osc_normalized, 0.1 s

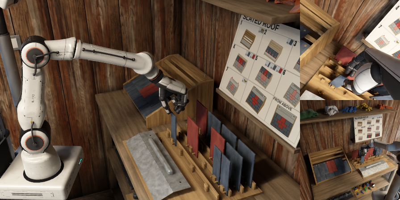R 619 230 203, 0 1 -100, 92 39 0, 18, tips 21 47 177, 33 86 178, 9 86 178, -14 57 94, -30 55 85. Base. Camera 647 -1070 928, -9 88 -46, 100 8 -4

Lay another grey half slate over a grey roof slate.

[0.004, -0.001, -0.061, 0.000, 0.000, 0.000, 0.74, 0.000, 0.000, 0.000, 0.000, 0.000, 0.000, 0.000, 0.000, 0.000, 0.000, 0.000, 0.000, 0.000, 0.000, 0.000, 0.000, 0.000, 0.000]
